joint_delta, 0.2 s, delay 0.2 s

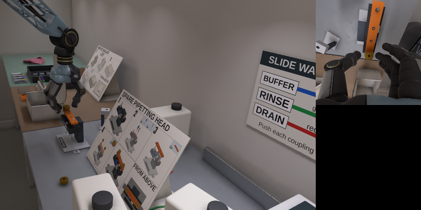R joints 31 40 47 106 -38 51 -161, 696 39 156, -1 -1 -100, -96 -28 1, 41, tips 0 -33 175, 30 47 178, 0 30 178, -30 46 178. Torso joints 477. Camera 636 -1048 592, 38 85 -37, 92 -37 8

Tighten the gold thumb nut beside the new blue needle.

R500499499501500498502468t500513501i500500500m500481496r500500500
